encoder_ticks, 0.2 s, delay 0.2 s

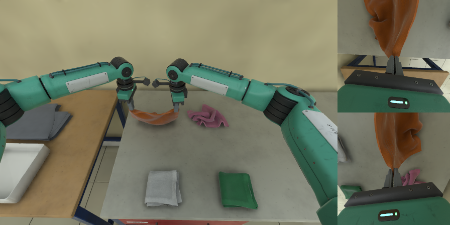R joints 79 17 -84 78 79 -91 -36, 655 -36 972, 0 0 -100, 99 11 0, 4. L joints 85 34 -91 84 86 -85 -47, 666 181 975, 0 -1 -100, -99 14 0, 3. Torso joints 692. Base. Head 0 46. Camera 138 1 1484, 69 0 -72, 0 -100 0
2948,2243,1098,2940,2947,1012,1641,4,3010,2430,1009,3005,3028,1081,1513,3,692,0,0,2048,2047,2569

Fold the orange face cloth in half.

2989,2287,1119,2997,2986,969,1683,2,3058,2436,1022,3055,3062,1039,1600,1,691,0,0,2048,2047,2569
